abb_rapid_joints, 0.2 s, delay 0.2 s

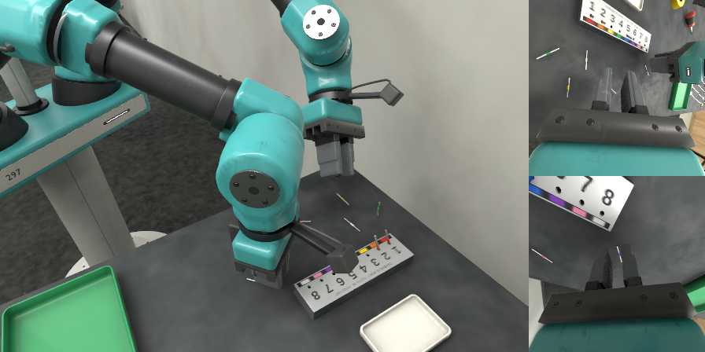R joints -12 68 55 -21 63 11, 812 -108 44, 0 2 -100, 19 -98 -2, 17. L joints -7 57 68 34 30 -38, 821 71 103, 43 -60 -67, -37 -80 47, 17. Camera 995 -351 467, -46 62 -64, 83 56 -6
T_ROB_R: MoveAbsJ [-11.9,68.3,54.7,-20.8,62.9,11.3], vmax, fine, tool0;
T_ROB_R: g_MoveTo 17.0;
T_ROB_L: MoveAbsJ [-7.1,56.8,68.2,34.0,29.9,-38.3], vmax, fine, tool0;
T_ROB_L: g_MoveTo 17.0;

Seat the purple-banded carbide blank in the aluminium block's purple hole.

T_ROB_R: MoveAbsJ [-12.1,68.4,55.9,-22.2,61.4,10.0], vmax, fine, tool0;
T_ROB_L: MoveAbsJ [-6.7,56.8,67.9,35.3,31.0,-39.5], vmax, fine, tool0;
